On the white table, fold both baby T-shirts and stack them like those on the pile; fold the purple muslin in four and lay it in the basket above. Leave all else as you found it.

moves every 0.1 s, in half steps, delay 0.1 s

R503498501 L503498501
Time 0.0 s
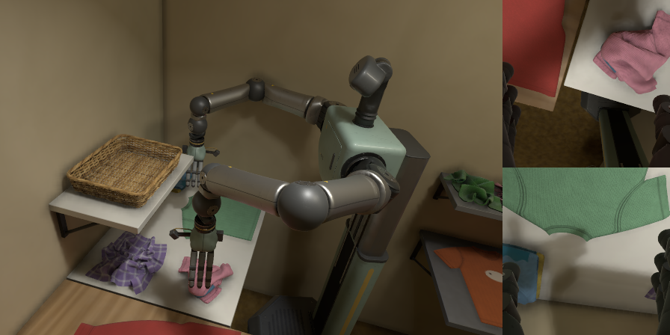C531 R468702555499600500503500400126t500425645i523574647m500574647r477574647e524617600 L490698430500600500497500600126t500576645i523426647m500426647r477426647e541597384

R503500501
Re497498495 L503500501e493498504
Le491496505
Re496492493 Le491492505
Re496490493 Le490490506
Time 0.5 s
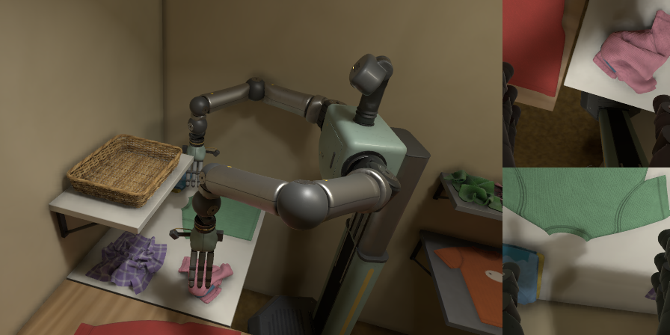C531 R468702555499600500503500400126t500425645i523574647m500574647r477574647e524616600 L490698430500600501497499600126t500576645i523426647m500426647r477426647e541596384

Re496486493 Le488486507
Re496484493 Le488484507
Re496484493 Le488484507
R503500501e495482491 L500500500e486484508
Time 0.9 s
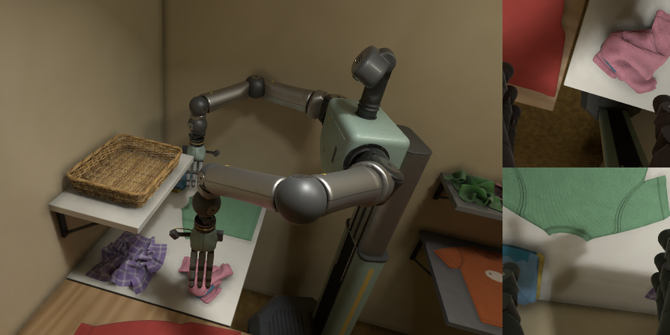C531 R468702555500600500503500400126t500425645i523574647m500574647r477574647e523613599 L491698430500600501497499600126t500576645i523426647m500426647r477426647e540593384

Re497482490 Le486482508
Re496480489 Le486482508
Re496480489 Le487480510
Re496482489 Le489482509
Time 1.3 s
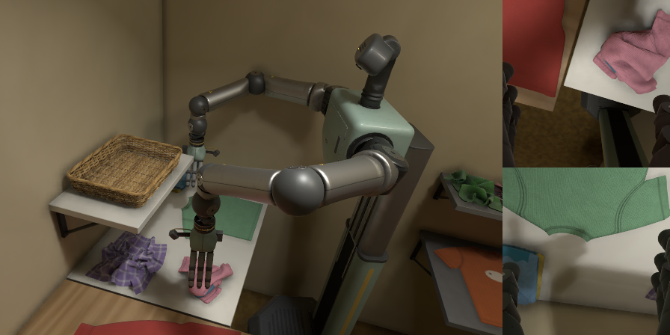C531 R468702555500600500503500400126t500425645i523574647m500574647r477574647e523609598 L490698430500600501497499600126t500576645i523426647m500426647r477426647e537589385

R504498500e497484490 Le489486509
R503496501e497486490 Le490486506
Re497488490 L503496501e491488508
Re497490490 Le492492507
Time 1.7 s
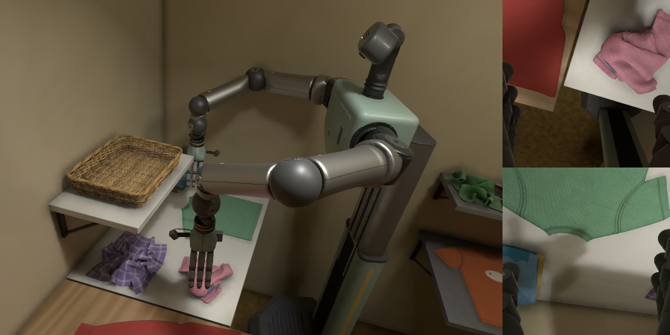C531 R468702555500600500503500400126t500425645i523574647m500574647r477574647e523605597 L490698430500600501497499600126t500576645i523426647m500426647r477426647e536585386

Re498494492 Le494496506
R503496501e498496492 Le494496506
hold
hold
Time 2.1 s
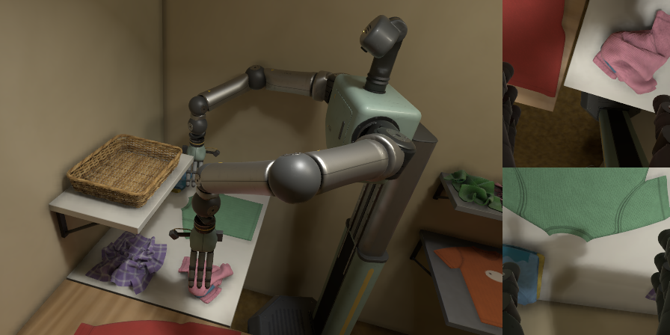C531 R468702555500600500503500400126t500425645i523574647m500574647r477574647e523603597 L491698430500600500497500600126t500576645i523426647m500426647r477426647e535583387

hold
hold
R509512499500502500500 L500512532t500499500i500501500m500501500r500501500
R518530499500504500500t500504500i500496500m500496500r500496500 L499526563500498500500t500496500i500504500m500504500r500504500
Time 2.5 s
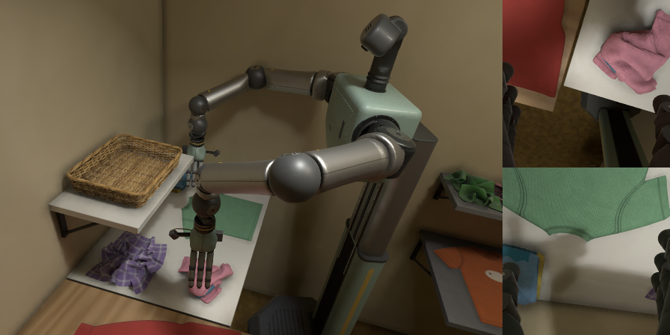C531 R468702555500600500503500400126t500425645i523574647m500574647r477574647e523603597 L491698430500600500497500600126t500576645i523426647m500426647r477426647e535583387

R521538500500506500500t500507500i500493500m500493500r500493500 L497532575t500492500i500508500m500508500r500508500
R519538501500506500500t500510500i500490500m500490500r500490500 L498532577498496501500t500490500i500510500m500510500r500510500
R519536501500506500500t500510500i500490500m500490500r500490500 L499532574t500489500i500510500m500510500r500510500
R520534498500506500500t500509500i500490500m500490500r500490500 L500530572500496500500t500491500i500510500m500510500r500510500
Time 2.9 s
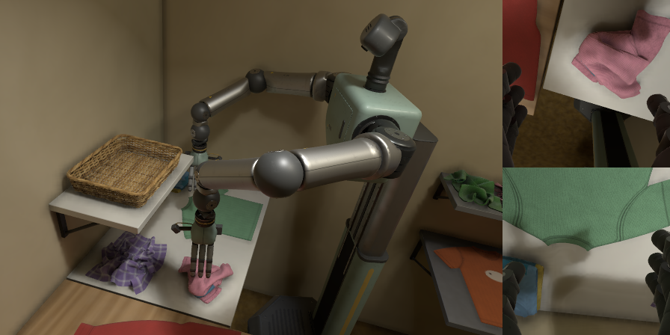C531 R471709554500600500499500400117t500431645i523566647m500566647r477566647e523607597 L490705444500600500495500600116t500568645i523434647m500434647r477434647e528589397

R520534498500506500500t500507499i500489499m500489499r500489499 L499530570t500493500i500510500m500510500r500510500
R520536498501506502500t500506499i500489499m500489499r500489499 L499532574501498502500t500494500i500511500m500511500r500511500
R520536498t500506500i500489500m500489500r500489500 L499532574501498502500t500494500i500511500m500511500r500511500
R520536498500504500500t500507499i500490500m500490500r500490500 L498532573500496500500t500493500i500511500m500511500r500511500
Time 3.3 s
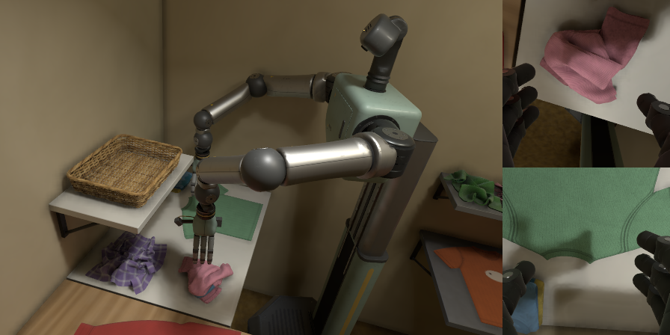C531 R474718554500600500494500400094t500441645i523553646m500553646r477553646e525612597 L489712460500600500493500600094t500559646i523447647m500447647r477447647e522595410

R520536498500506500500t500508499i500489500m500489500r500489500 L498532573500496500500t500492499i500511500m500511500r500511500
R520536498500506500500t500509500i500489500m500489500r500489500 L501532573t500491499i500512500m500512500r500512500
R520536498500506500500t500510500i500488500m500488500r500488500 L500530572501498502500t500491500i500512500m500512500r500512500
R519536496500506500500t500510500i500488500m500488500r500488500 L500530572501496502500t500490500i500512500m500512500r500512500
